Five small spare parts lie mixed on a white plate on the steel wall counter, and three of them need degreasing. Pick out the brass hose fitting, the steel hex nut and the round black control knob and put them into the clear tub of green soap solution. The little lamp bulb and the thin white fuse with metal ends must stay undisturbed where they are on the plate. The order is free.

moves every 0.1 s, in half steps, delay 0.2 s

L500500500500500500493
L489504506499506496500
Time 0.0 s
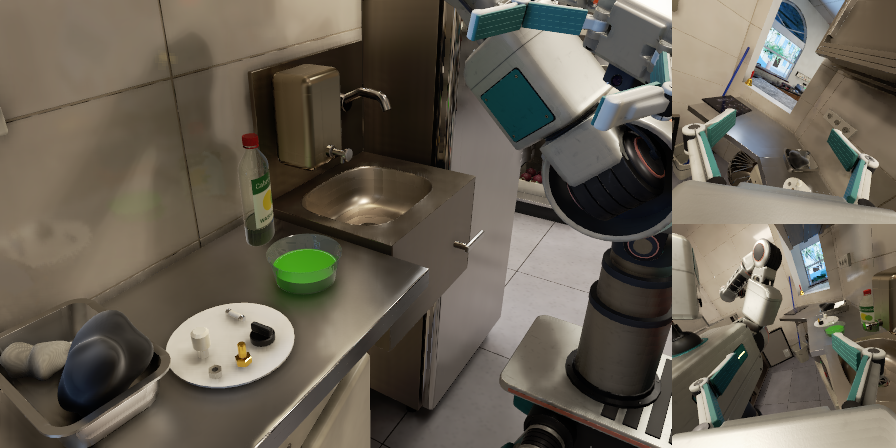C528 R592564552460507409410517541144e670622633 L539526367411507455455472585144e547512463

L472508517496514489482
L451518532493524482500
L435528545492530478489
L425538551490534476500
L421546552491536474489e492512513
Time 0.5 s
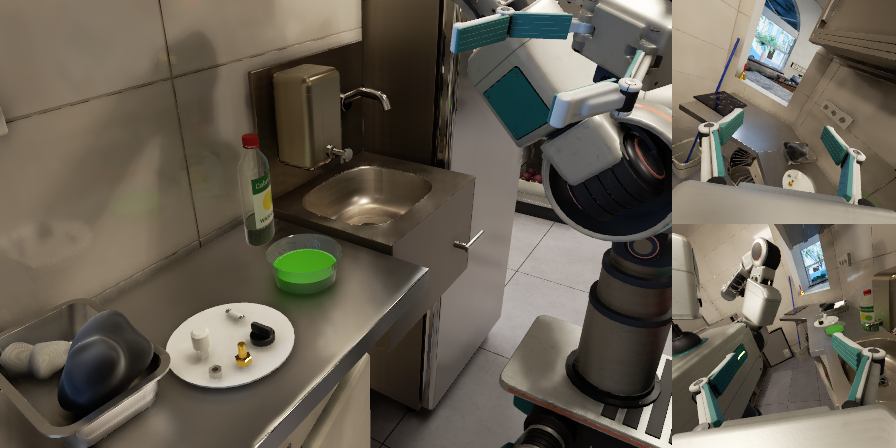C528 R592564552460507409410517541144e670622633 L534528370408512463461477589122e548511464

L421554550489536473500e477518502
L423564551491536474489e462526497
L423572551491536474500e460530497
L425578551491538474489e454536496
L426586549491538474500e454538496
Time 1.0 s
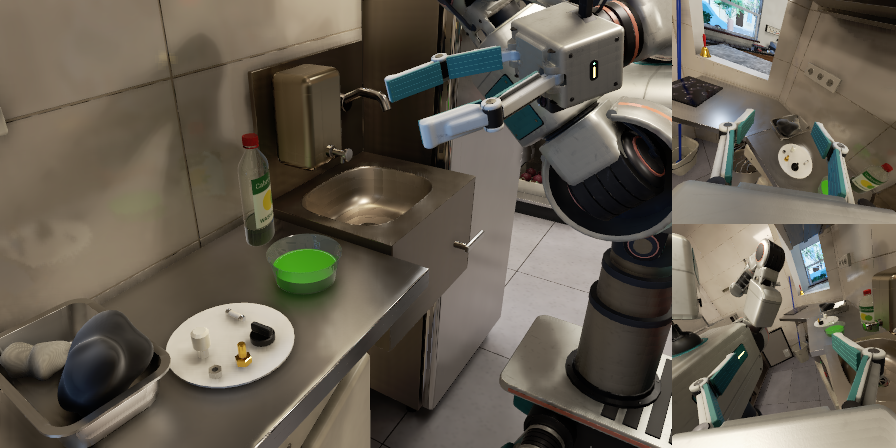C528 R592564552460507409410517541144e670622633 L515541383405530489485491598096e544516467

L426594549491538474489e452544497
L428600548491536474500e453548501
L430604546490534476491e453554501
L433608544490532476500e456556506
L435610543492532478491e458556504
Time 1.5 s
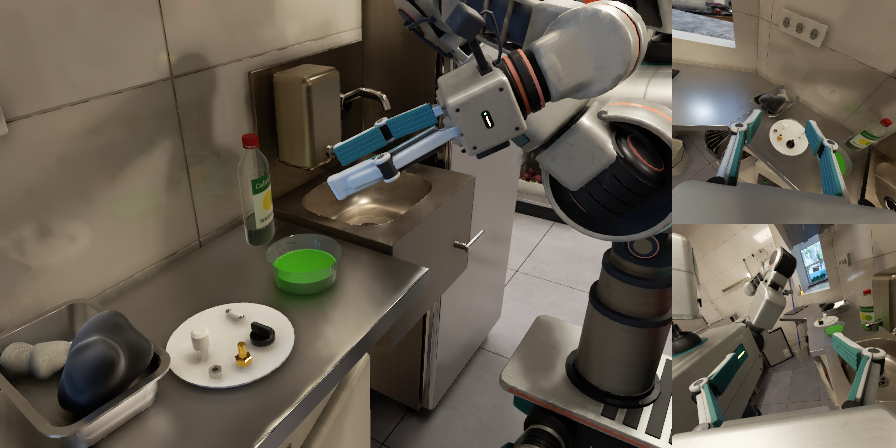C528 R592564552459507409410517541144e670622633 L500559392412547509509498600071e535524467

L439612542492530478500e464556508
L442614540492530478493e464560510
L442614540491528480500e472552509
L444616536493526480493e480536507
L449612535493524482500e492516501
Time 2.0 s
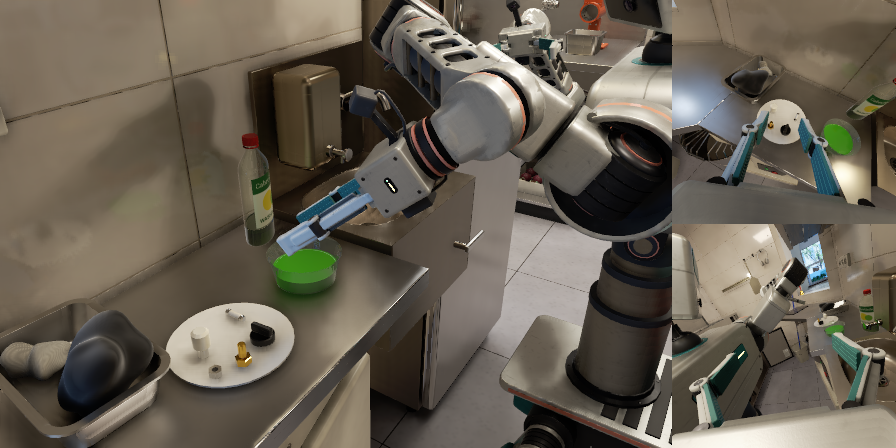C528 R592564552459507409410517541144e670622633 L485586402427563526535501594052e525538469

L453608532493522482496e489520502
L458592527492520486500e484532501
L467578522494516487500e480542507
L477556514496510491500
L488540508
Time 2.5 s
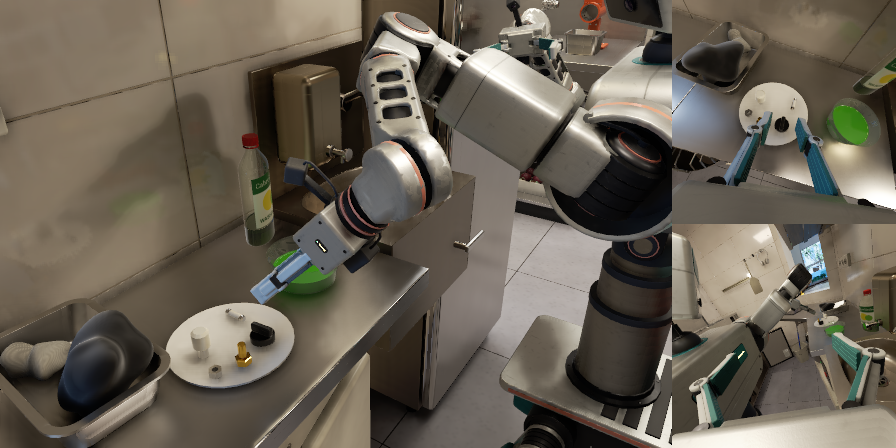C528 R592564552459507409410517541144e670622633 L476607409440572534549500587042e523542469

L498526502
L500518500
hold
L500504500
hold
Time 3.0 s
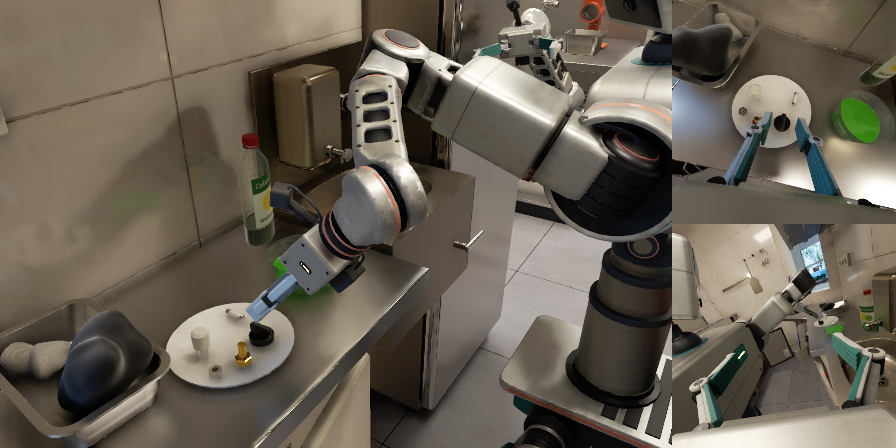C528 R592564552460507409410517541144e670622633 L474614410443574535552500586042e520549469

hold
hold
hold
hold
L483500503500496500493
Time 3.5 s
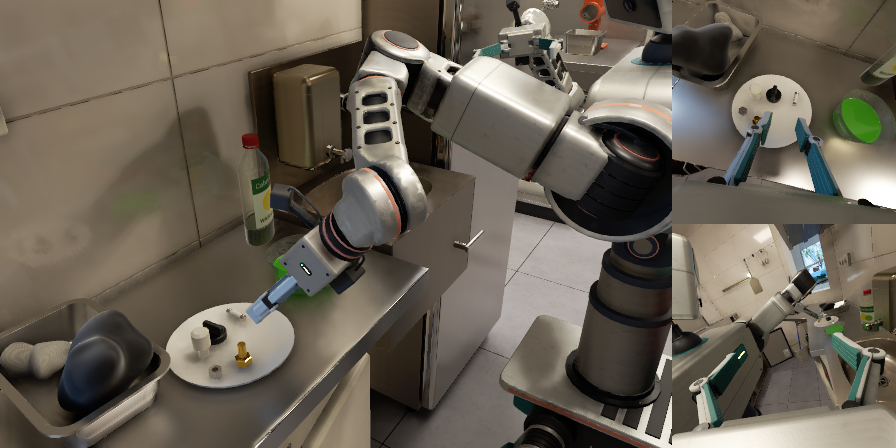C528 R592564552460507409410517541144e670622633 L474615410443574535552500586042e520549469

L464500506500488502481
L443502512500480502500
L428502515500476502482
L428504517502480502500
L431506520502486502500
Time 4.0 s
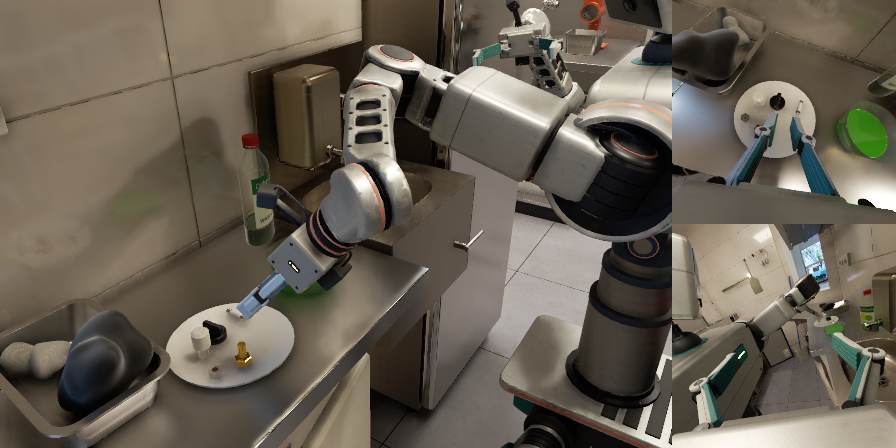C528 R592564552460507409410517541144e670622633 L465615412439574529543500590021e519559475

L446506516
L460506517
L476504510
hold
hold
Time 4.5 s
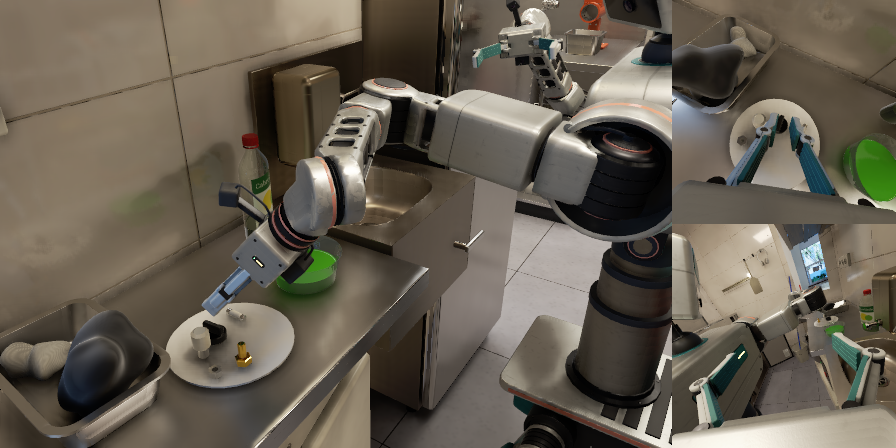C528 R592564552460507409410517541144e670622633 L455616415437574526538499593021e519569479

L500500500
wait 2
L494512501
L487524504
L483536505
L481538505
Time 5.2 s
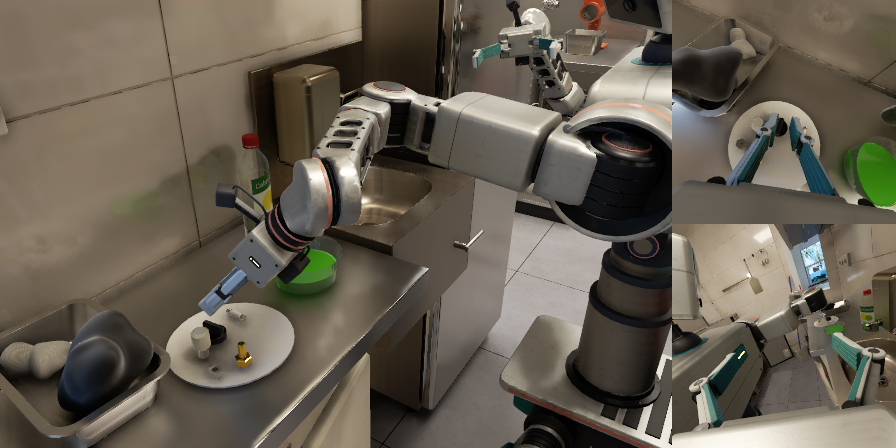C528 R592564552460507409410517541144e670622633 L454616415437573526538500593021e519570479

L485534503500500502500
L489528502
L494520501
L498512502
L500506502
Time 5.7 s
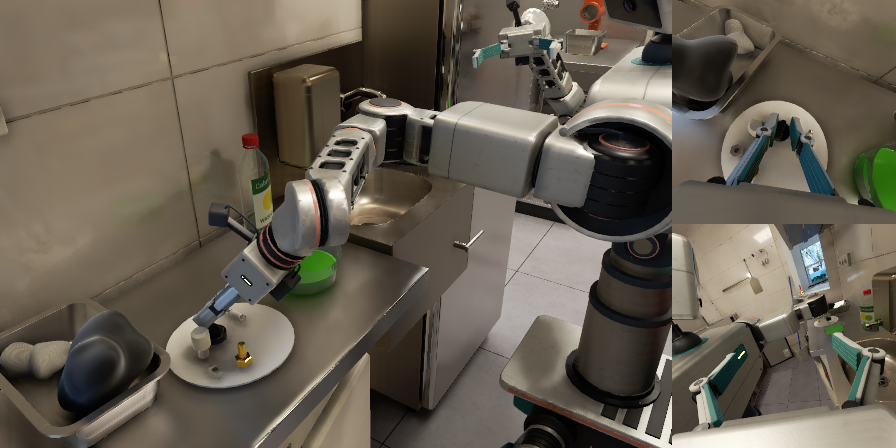C528 R592564552460507409410517541144e670622633 L450624416437573526538500593021e518578479

hold
hold
L500500500500500500479
hold
hold
hold
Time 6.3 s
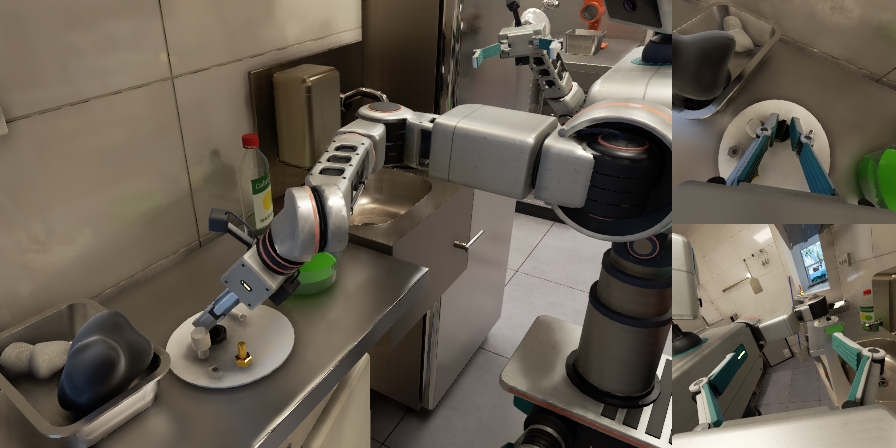C528 R592564552460507409410517541144e670622633 L450625416437573526538500593021e518579480

hold
hold
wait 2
Le500480498
Le503446496
Le506414491
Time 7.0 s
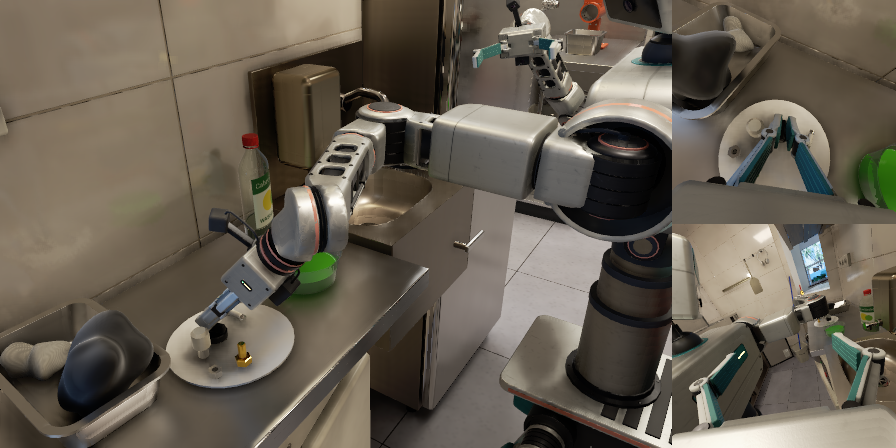C528 R592564552460507409410517541144e670622633 L450625416437573526538500593009e518579480

Le510402490
Le512402482
Le513400472
Le516398466
Le519400461
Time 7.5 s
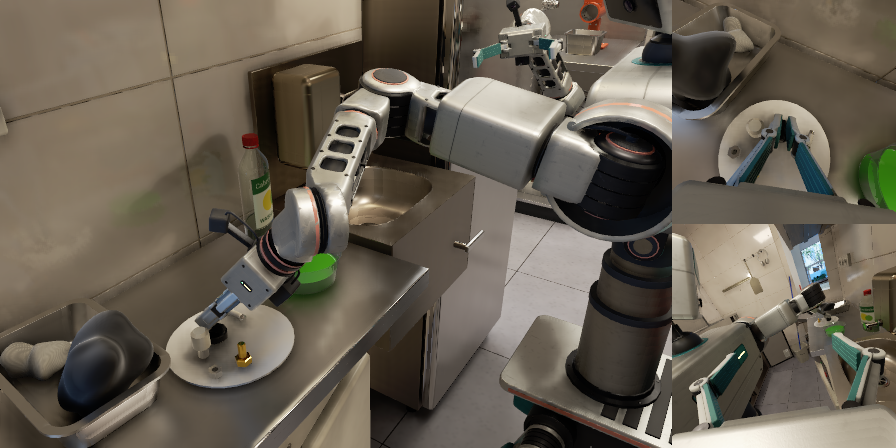C528 R592564552460507409410517541144e670623633 L450625416436573526538500593009e519563478

Le520408457
Le522410447
Le523416443
Le526418436
L500500500e527422430
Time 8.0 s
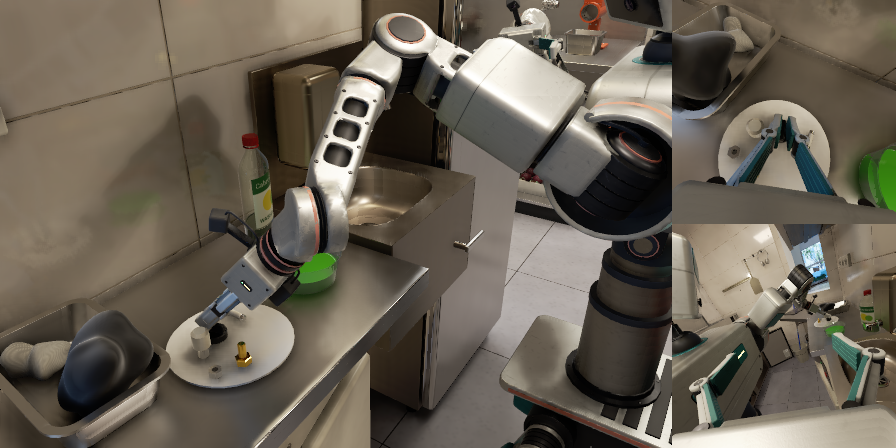C528 R592564552460507409410517541144e670622633 L450625416436573526538500593009e523542469

Le528428424
Le531432420
L502494500e531442431
L504478503e530456461
L510458510500502500500e534462490
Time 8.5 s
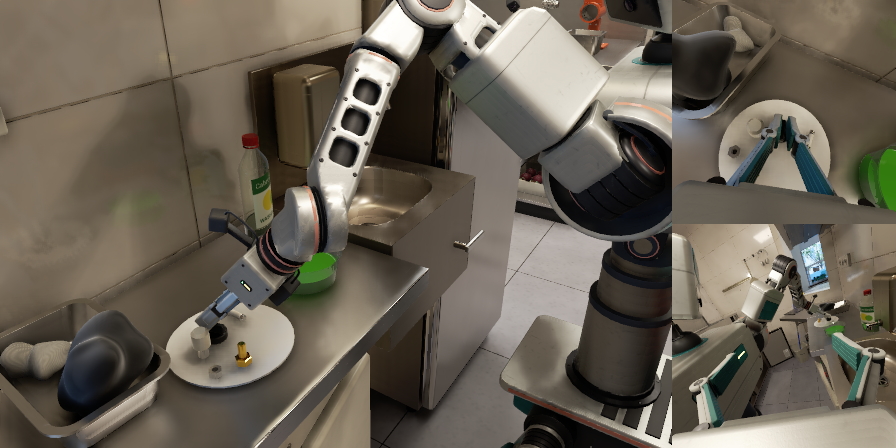C528 R592564552460507409410517541144e670623633 L450625416437573525538500593009e530523450

L524444523498508498500
L538444536498516498500
L548452548499528496500
L553464555497538495500
L556476557497544495500
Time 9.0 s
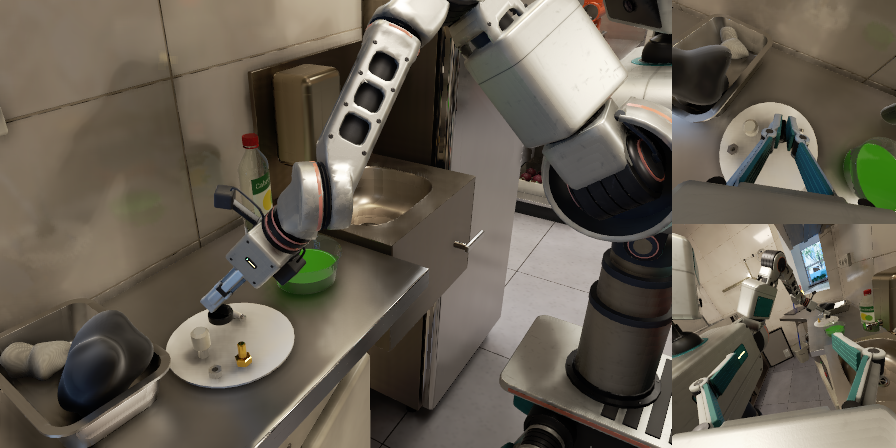C528 R592564552460507409410517541144e670623633 L453617420438573527541501591009e537516450

L558482562497548495500e530474491
L560484562497548493500e529476487
L560486562497548493500e532474480
L560488562497546493500e528480489
L561490564497544495500e530480493
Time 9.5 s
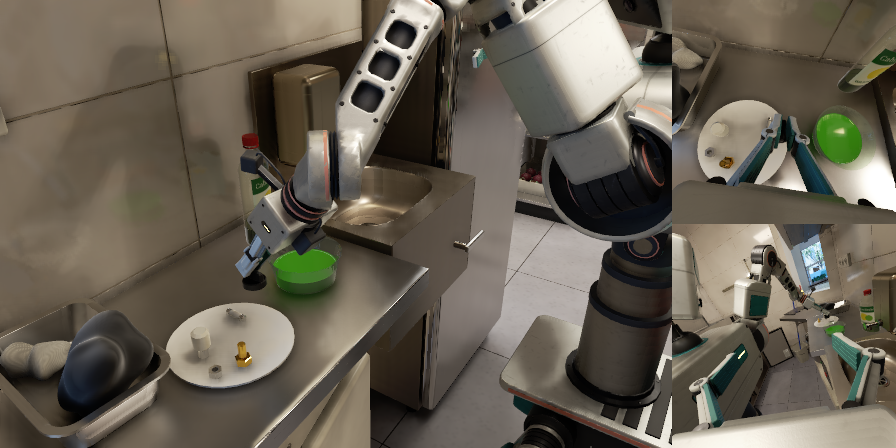C528 R592564552460507409410517541144e670622633 L467611433453577544569502572009e547507448

L564492569497538495500e535478500
L568496574499528496500e545474500
L568500572500516498500e554470494
L561504564e554472492
L549504552e546476492
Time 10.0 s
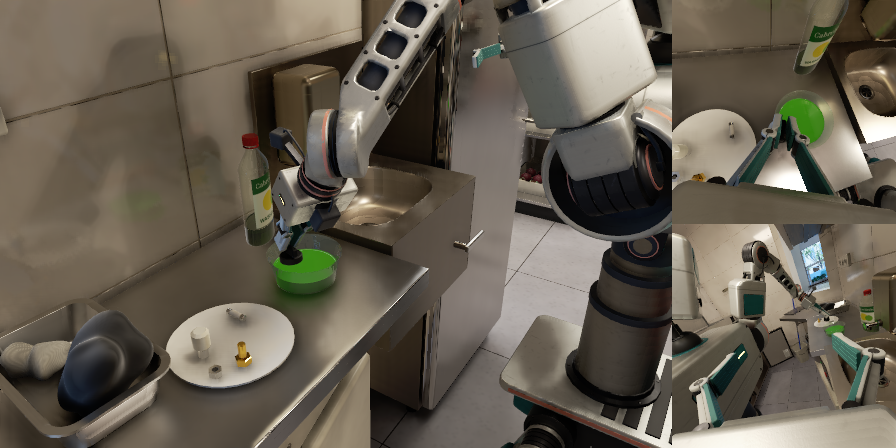C528 R592564552460507409410517541144e670622633 L481609448469579553586501550009e556502448

L534504537e532484492
Le518492493
L507502507
hold
hold
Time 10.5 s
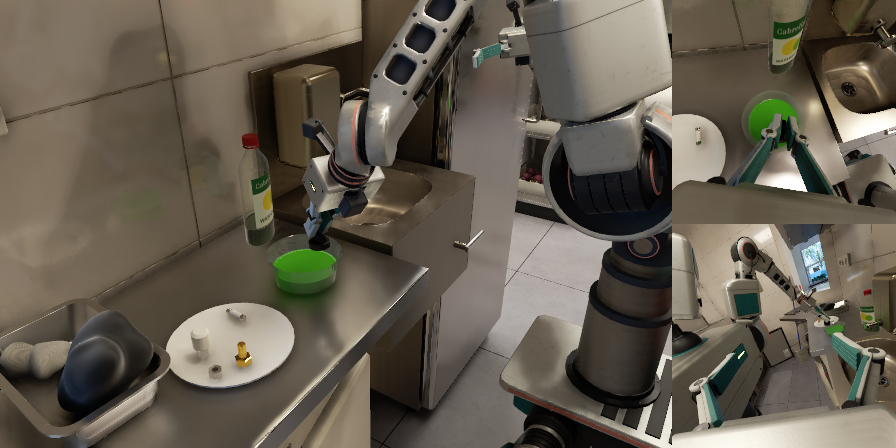C528 R592564552460507409410517541144e670622633 L489610457469579554587501549009e563499447

hold
L495520505e479510514
L490542508500500498500e458522527
L490562510e443534532
L490568508e442536528
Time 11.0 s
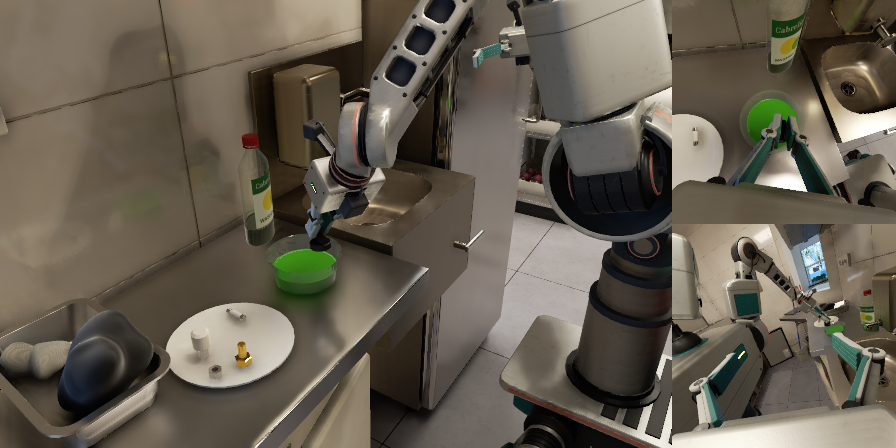C528 R592564552460507409410517541144e670622633 L489613458470579554587500548009e560500449

L495560503e448534527
L498546502
L500532500
L500520500500500500510
L500508500500500500509
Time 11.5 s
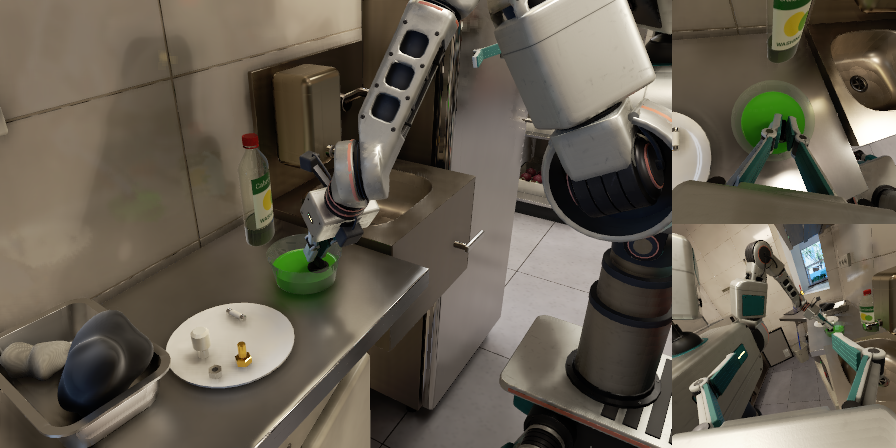C528 R592564552460507409410517541144e670622633 L487625459470579554587499549009e549507453

L500502500
hold
hold
hold
hold
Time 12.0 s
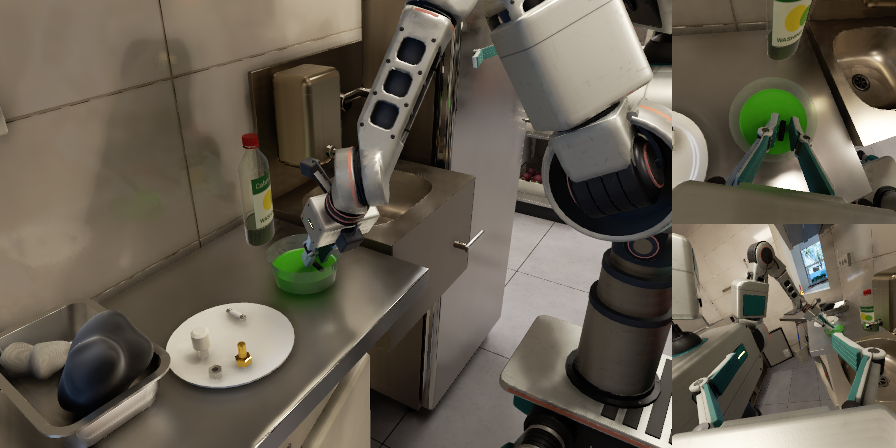C528 R592564552460507409410517541144e670622633 L487626459470579554587500549018e549507453

hold
L500478498
L499454492e536476492
L493432474500494502500e551466475
L486428453500486502504e551466467
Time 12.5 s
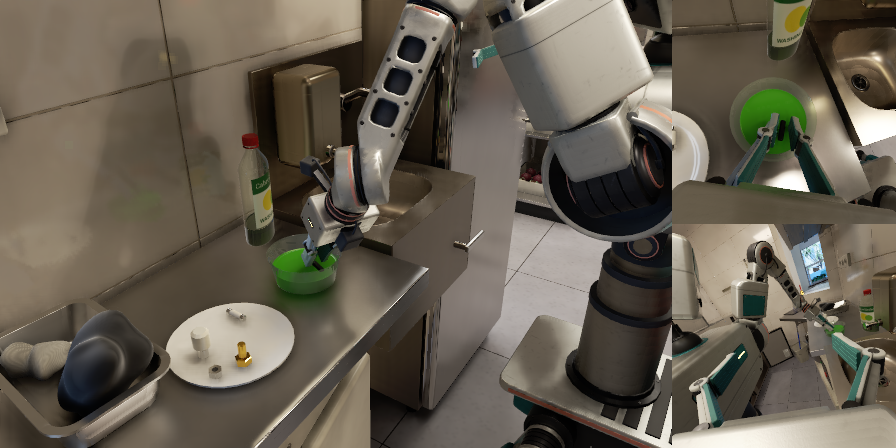C528 R592564552460507409410517541144e670622633 L487623458470579554587500549018e551506453

L478442435502474502500e538474472
L473464424504464503505e524482472
L470484421504458503500e510492478
L471494417503454505500e501498484
L469500417503454505500e495502495
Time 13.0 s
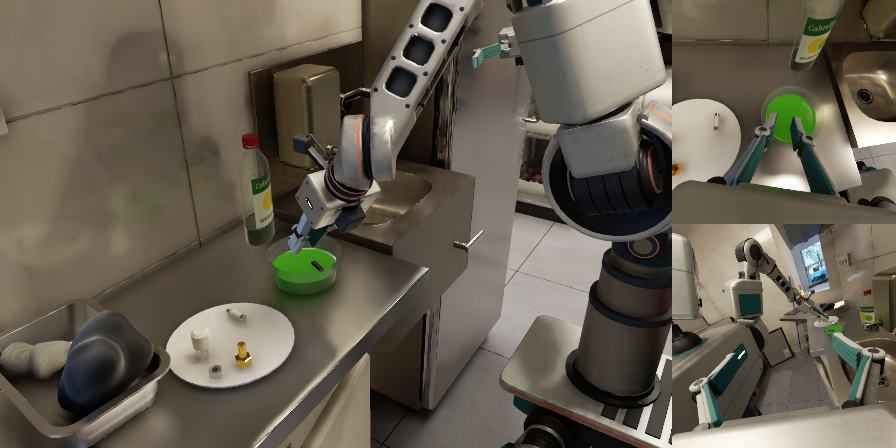C528 R592564552460507409410517541144e670623633 L483612445459577548576500565025e558500446

L471500417503454505505e491504496
L469502417501454504500e492502490
L469504415501454504500e487504492
L467506413501456504500e475512502
L468510409503460505500e460524509
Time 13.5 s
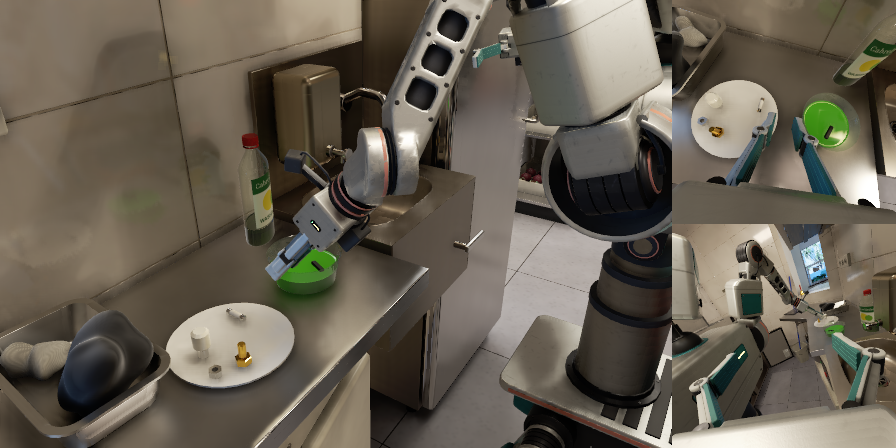C528 R592564552460507409410517541144e670622633 L477612429444575535553500585030e557501444

L463512404501474504500e437538509
L461516401500486502503e420552505
L466516410e421554498
L473516428e440544483
L484516456
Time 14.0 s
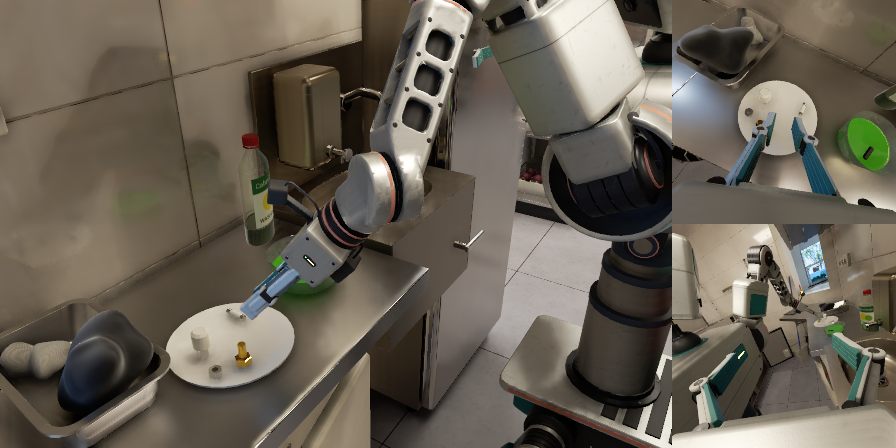C528 R592564552459507409410517541144e670622633 L469614408436573523534500594030e547507444

L491518480
L497518493
L498514500
L500508500
hold
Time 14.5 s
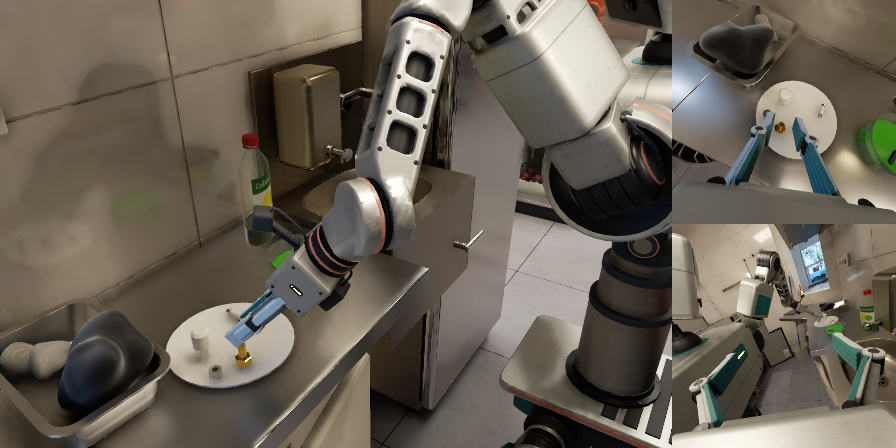C528 R592564552460507409410517541144e670622633 L466618401436573523533500594033e538513441

hold
hold
L493512503
L489520504
L487526506
L491526504
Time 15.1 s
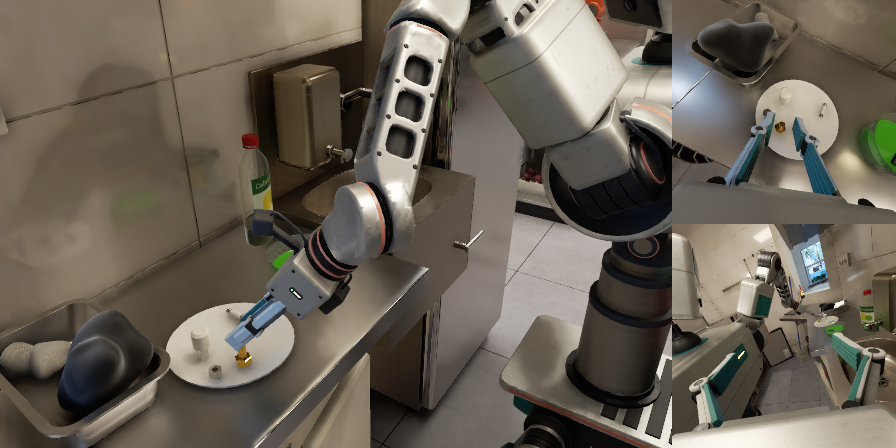C528 R592564552460507409410517541144e670622633 L465620401436573522533500594033e537515441

L495520503
L498512502
hold
L500504500
L500502500
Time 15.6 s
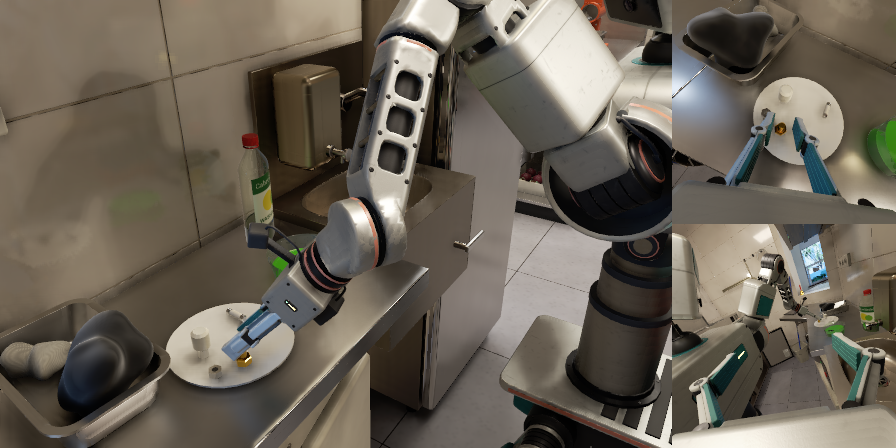C528 R592564552460507409410517541144e670622633 L464624402436573522533500594033e534517440

L500500500502500500467
L500500500
hold
hold
hold
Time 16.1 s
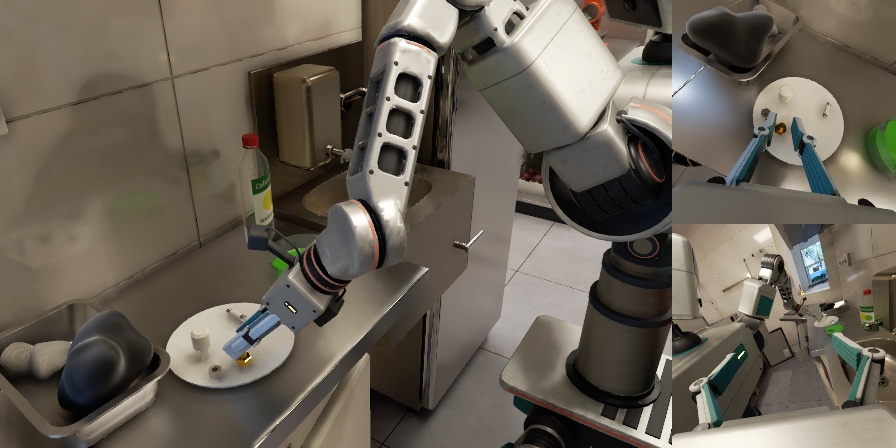C528 R592564552460507409410517541144e670622633 L464624402436573523533500594017e534517440

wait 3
L502482502
L505464507498502500500
L510448522498508500500
L515442541498514500500e544464525
L518450556498526498500
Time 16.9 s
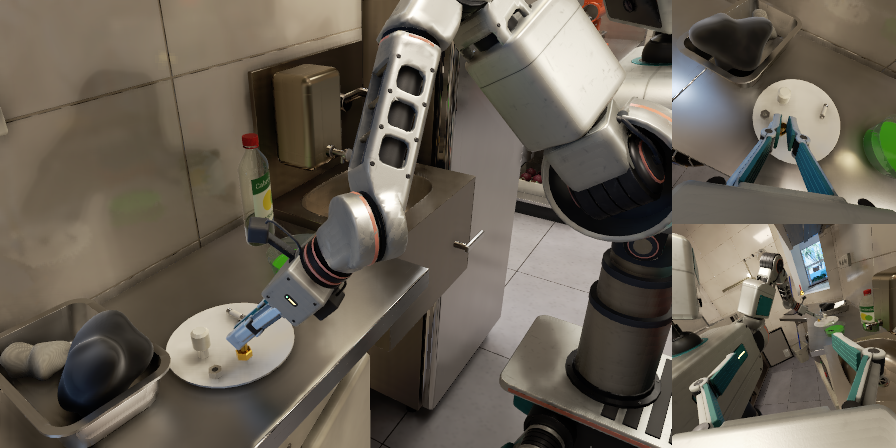C528 R592564552460507409410517541144e670622633 L465619403436573523534500594011e537514442

L520462567499536496500
L521474571497544495500
L519480575497548495500
L519482575497548495500
L521484575497548495500
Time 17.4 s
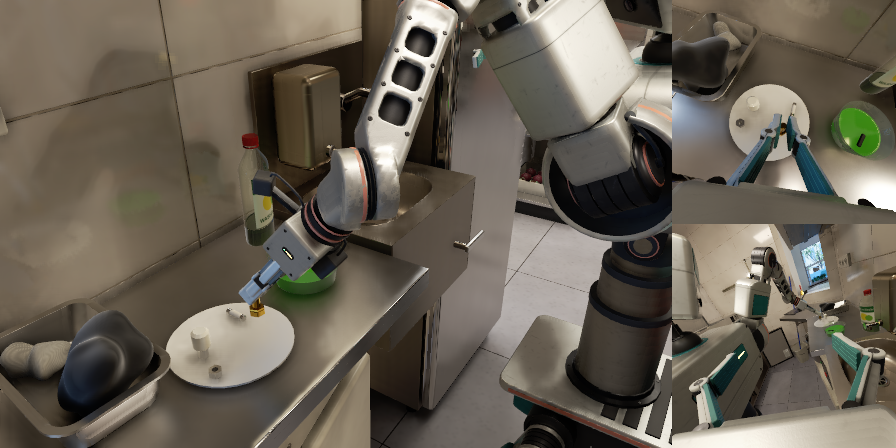C528 R592564552460507409410517541144e670622633 L469612415444575535554501584011e544509444

L523486575497548495500
L522488577497546495500
L523492582499542496500
L523494586499536496500
L524498592498524498500e522490524
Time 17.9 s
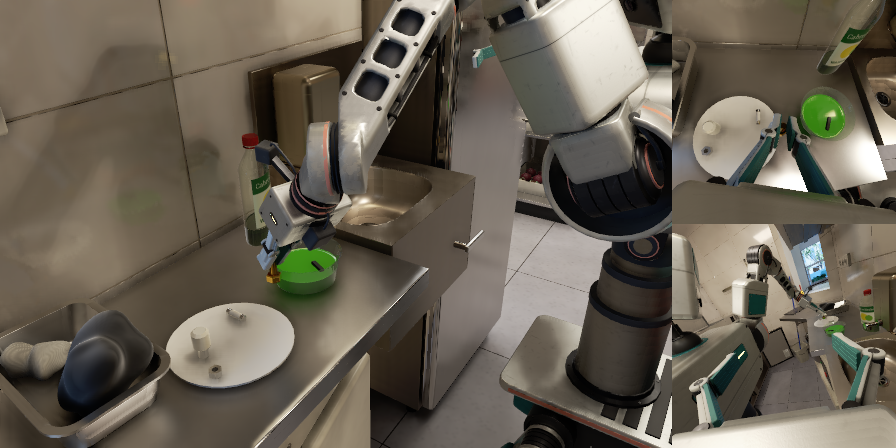C528 R592564552460507409410517541144e670622633 L474608434464578551582501558011e548506445

L524502592e532484522
L522504579500504500500e533484518
L517504560e527486509
L510502534e516492501
hold
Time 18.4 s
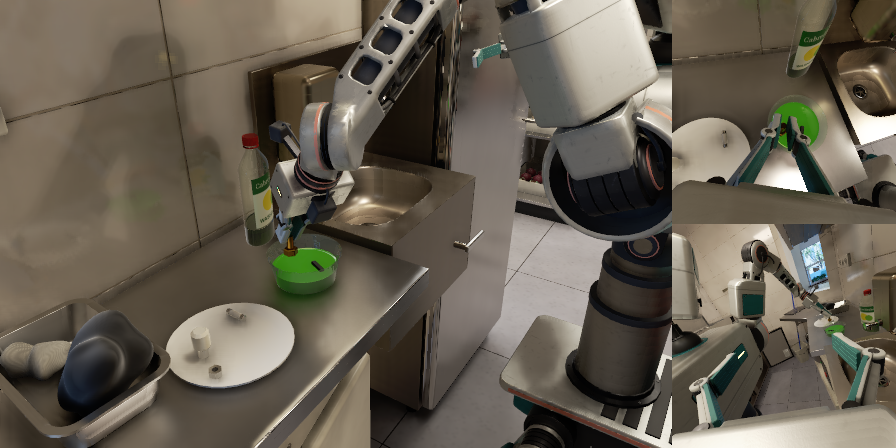C528 R592564552460507409410517541144e670622633 L478609452470579553587501549011e554503450

L501500504
hold
hold
hold
L497522504e482512511
L493544507e467522514
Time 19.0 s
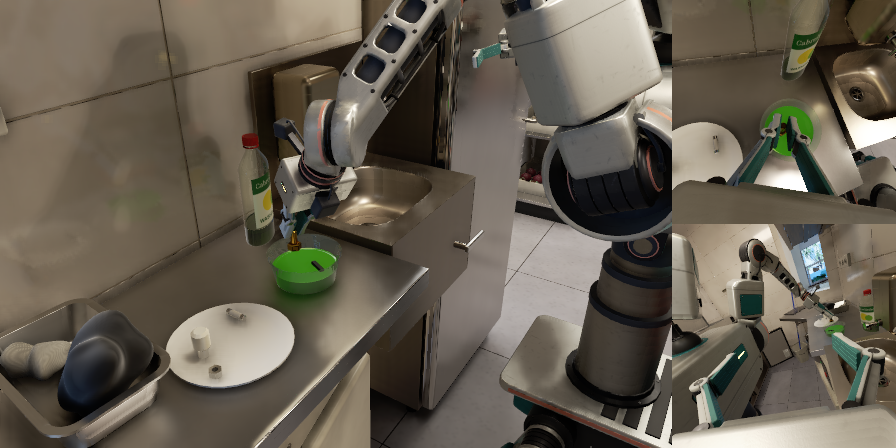C528 R592564552460507409410517541144e670622633 L479609454470579554587500549011e555503450

L492564509500500498500e452532518
L493570507e451536513
L497562504
L500550502
L500532502
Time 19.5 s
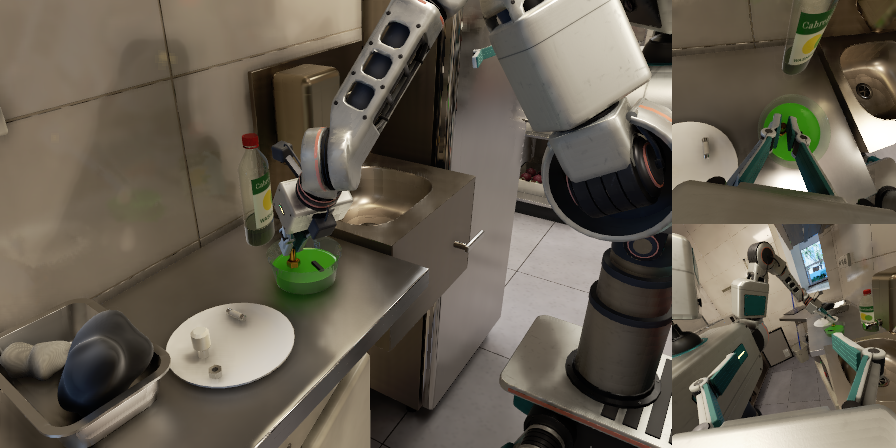C528 R592564552460507409410517541144e670622633 L478619455471579554588499548011e548507452

L500518500500500500510
L500508500500500500509
hold
hold
hold
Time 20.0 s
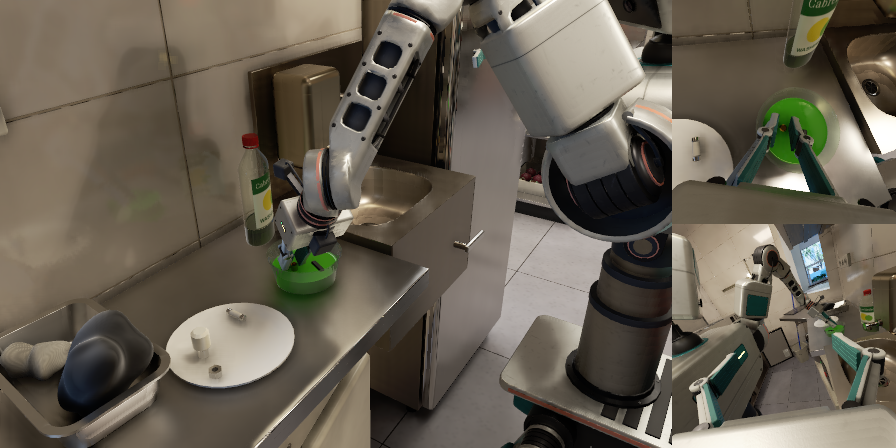C528 R592564552460507409410517541144e670622633 L478625456471579554588499548020e543511452

hold
L501478496
L500456490
L493438470500494502500
L487436451502486502505
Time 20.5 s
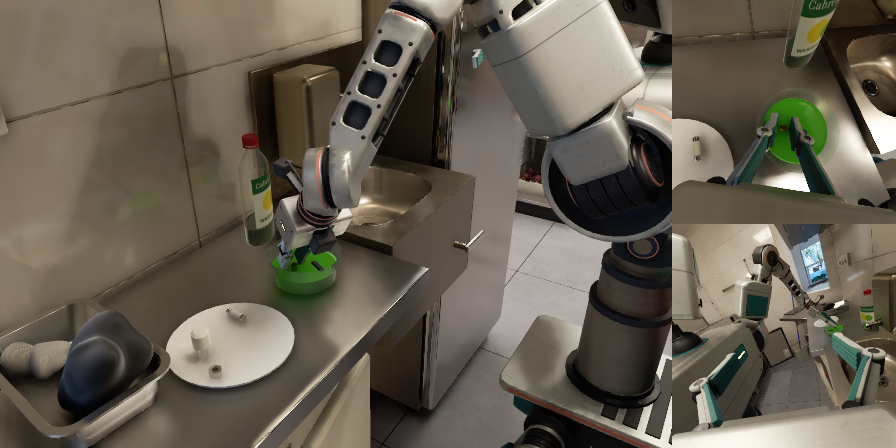C528 R592564552460507409410517541144e670623633 L477623455470579554587499549020e544511452

L479454429505474505500
L475474418507466507508
L473494414509460508500e489504484
L472504411506458509504e476514500
L472510411506456509500e471518501
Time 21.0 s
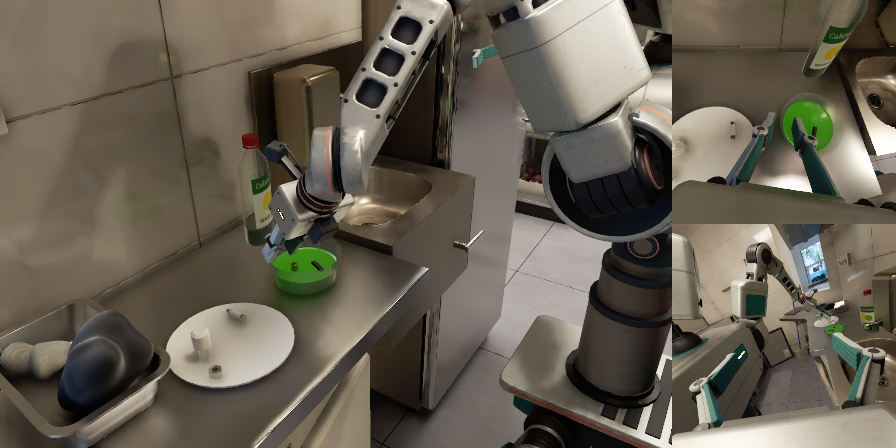C528 R592564552460507409410517541144e670623633 L473613441458575550577501564029e548506448

L470510411506456509503
L470510409508456510500
L470510409506456509503
L471514407505460507500
L469514405505468507500e468522464
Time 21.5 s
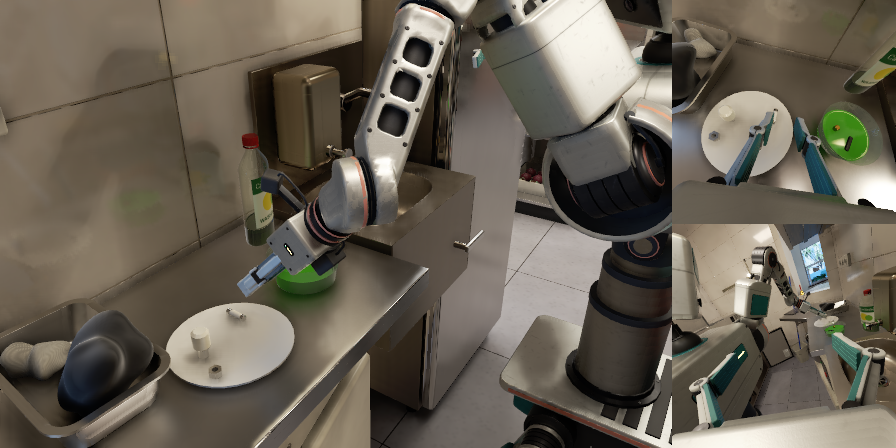C528 R592564552460507409410517541144e670622633 L467615421439569537552500585039e542510445

L466516400503478505500e466524441
L466518400
L472518411
L476516430
L486516457
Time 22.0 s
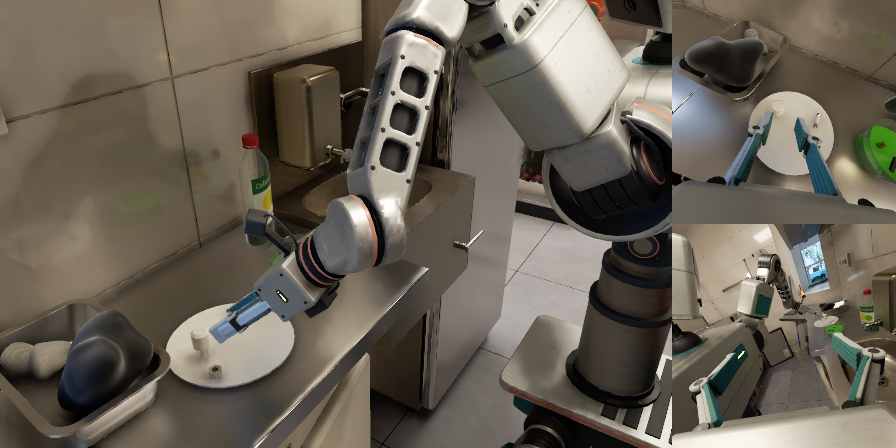C528 R592564552459507409410517541144e670622633 L460619400432567529539499592039e535516433

L493518480
L499518496
L500514500
L500508500
hold
